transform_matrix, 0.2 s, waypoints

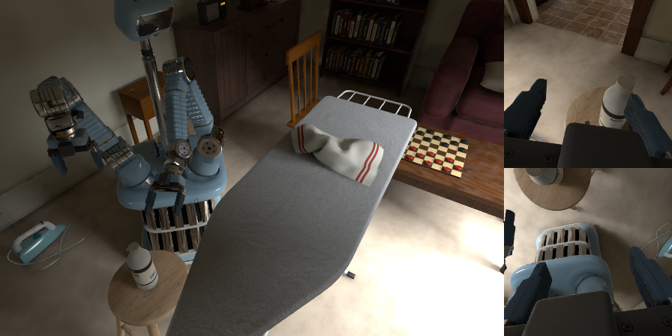R 425 -204 907, 0 0 -100, 0 -100 0, 94. L 495 3 745, 85 -31 -42, -40 -90 -15, 94. Camera 1224 158 1521, -74 15 -65, 20 98 0
right matrix: 1.000 0.000 -0.003 0.425 0.000 -1.000 0.001 -0.204 -0.003 -0.001 -1.000 0.907; gripper: 0.094
left matrix: 0.334 -0.403 0.852 0.495 -0.294 -0.904 -0.312 0.003 0.896 -0.147 -0.420 0.745; gripper: 0.094

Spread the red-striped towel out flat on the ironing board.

right matrix: 1.000 0.000 -0.001 0.425 0.000 -1.000 0.000 -0.204 -0.001 0.000 -1.000 0.907
left matrix: 0.372 -0.311 0.875 0.481 -0.363 -0.916 -0.171 0.056 0.854 -0.254 -0.453 0.838
